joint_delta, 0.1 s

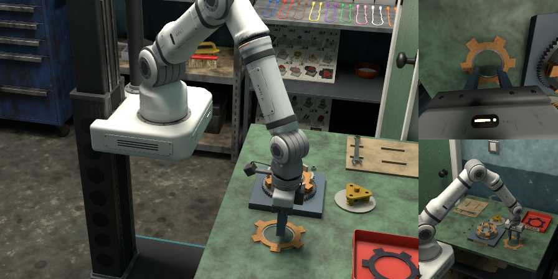R joints 41 44 103 0 34 -41, 470 -350 33, -1 1 -100, -1 100 1, 40. Torso joints 509. Base. Camera 555 -1464 890, -20 85 -49, 97 24 1

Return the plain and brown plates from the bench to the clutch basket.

R499515501500484500500 B500500500
